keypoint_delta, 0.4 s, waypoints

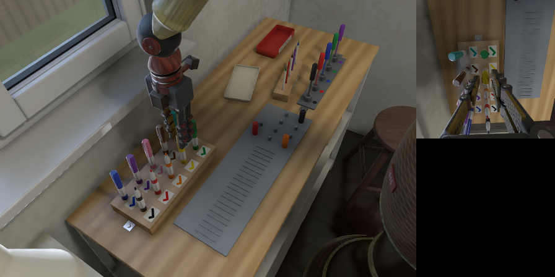R -108 609 542, 1 100 0, 83 -1 -55, 27. Camera 755, -4 76 65, 100 6 0

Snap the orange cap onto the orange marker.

R539466509500501499500501499
